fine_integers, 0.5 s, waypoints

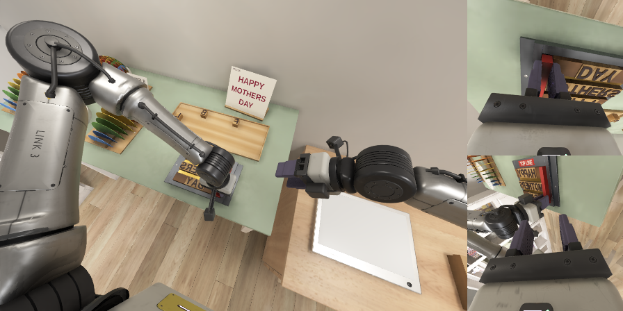R 399 -53 195, 0 71 -71, 0 -71 -71, 45. L 341 119 44, -5 1 -100, -1 100 1, 15. Camera 220 23 563, 44 17 -88, 36 -93 0
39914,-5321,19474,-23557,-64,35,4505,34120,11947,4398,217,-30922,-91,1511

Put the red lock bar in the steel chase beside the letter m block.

39904,-5279,19465,-23552,-60,12,4505,33973,12019,3849,325,-31361,-119,3010
